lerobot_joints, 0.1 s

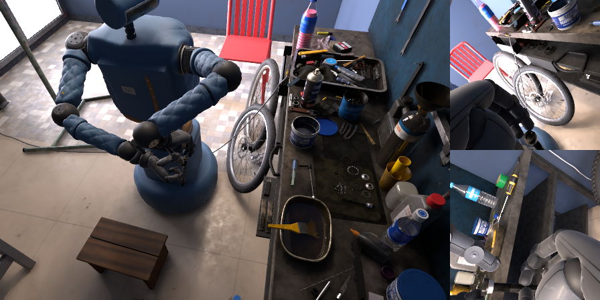R joints 84 -5 -92 72 -84 8 -91, 503 310 83, -43 90 4, 81 40 -44, 0, tips 17 36 108, 24 52 109, 6 45 63, -14 43 56. L joints 132 36 -121 84 128 -115 -158, 505 308 142, 0 1 -100, 94 -33 0, 24, tips 17 -27 124, 25 -67 125, 6 -67 125, -13 -40 67. Torso joints 213. Camera 1057 563 876, -63 -13 -76, -20 98 0
{"right_j1.pos": 83.8, "right_j2.pos": -5.1, "right_j3.pos": -92.4, "right_j4.pos": 71.8, "right_j5.pos": -84.4, "right_j6.pos": 7.7, "right_j7.pos": -91.4, "right_grip.pos": 0, "right_thumb_x.pos": 17.3, "right_thumb_y.pos": 36.3, "right_thumb_z.pos": 107.7, "right_index_x.pos": 24.4, "right_index_y.pos": 52.2, "right_index_z.pos": 108.8, "right_middle_x.pos": 5.6, "right_middle_y.pos": 45.0, "right_middle_z.pos": 63.4, "right_ring_x.pos": -13.6, "right_ring_y.pos": 43.1, "right_ring_z.pos": 56.4, "left_j1.pos": 131.8, "left_j2.pos": 36.2, "left_j3.pos": -121.4, "left_j4.pos": 84.1, "left_j5.pos": 127.6, "left_j6.pos": -115.3, "left_j7.pos": -158.0, "left_grip.pos": 25, "left_thumb_x.pos": 16.8, "left_thumb_y.pos": -26.6, "left_thumb_z.pos": 123.7, "left_index_x.pos": 25.4, "left_index_y.pos": -67.5, "left_index_z.pos": 124.6, "left_middle_x.pos": 5.6, "left_middle_y.pos": -67.0, "left_middle_z.pos": 124.5, "left_ring_x.pos": -13.1, "left_ring_y.pos": -40.2, "left_ring_z.pos": 66.6, "t1.pos": 213.3}

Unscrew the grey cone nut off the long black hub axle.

{"right_j1.pos": 83.9, "right_j2.pos": -5.1, "right_j3.pos": -92.5, "right_j4.pos": 71.8, "right_j5.pos": -84.5, "right_j6.pos": 7.7, "right_j7.pos": -91.3, "right_grip.pos": 0, "right_thumb_x.pos": 22.8, "right_thumb_y.pos": 51.4, "right_thumb_z.pos": 101.2, "right_index_x.pos": 23.4, "right_index_y.pos": 33.3, "right_index_z.pos": 90.7, "right_middle_x.pos": 5.6, "right_middle_y.pos": 45.0, "right_middle_z.pos": 63.4, "right_ring_x.pos": -13.5, "right_ring_y.pos": 43.1, "right_ring_z.pos": 56.4, "left_j1.pos": 131.7, "left_j2.pos": 37.1, "left_j3.pos": -121.4, "left_j4.pos": 84.9, "left_j5.pos": 127.4, "left_j6.pos": -114.9, "left_j7.pos": -157.8, "left_grip.pos": 25, "left_thumb_x.pos": 16.5, "left_thumb_y.pos": -26.1, "left_thumb_z.pos": 123.7, "left_index_x.pos": 25.7, "left_index_y.pos": -67.3, "left_index_z.pos": 124.6, "left_middle_x.pos": 5.6, "left_middle_y.pos": -67.0, "left_middle_z.pos": 124.5, "left_ring_x.pos": -13.2, "left_ring_y.pos": -40.2, "left_ring_z.pos": 66.7, "t1.pos": 213.3}
